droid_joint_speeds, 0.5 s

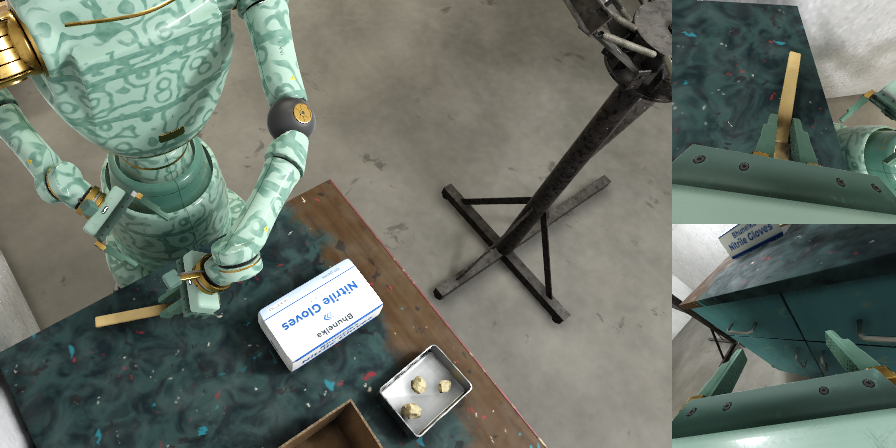R joints -40 9 -5 129 -135 31 -52, 296 -145 742, 75 48 -46, 43 -88 -22, 110. L joints 75 -9 -77 49 118 -76 138, 491 -189 827, -24 -61 -75, -93 36 1, 19. Torso joints 265. Camera 939 -266 1871, -35 37 -86, 58 81 12

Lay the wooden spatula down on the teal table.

[0.00, 0.00, 0.00, 0.00, 0.00, 0.00, 0.00, 0.00, 0.13, 0.53, 0.00, 0.78, -0.13, 0.09, 0.39, 1.00, 0.000]
